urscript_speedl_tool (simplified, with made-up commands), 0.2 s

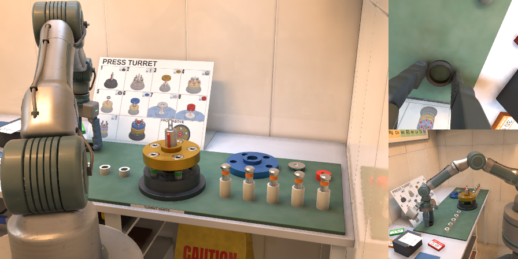R -380 529 1360, -9 100 3, -95 -9 28, 55. Base. Camera 556, 0 34 94, 100 1 0

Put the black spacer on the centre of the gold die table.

speedl(in_tool([0.000, 0.008, -0.107, 0.00, 0.00, 0.00]), a=5)
rq_move(123)
set_base([0.000, 0.000, 0.00])
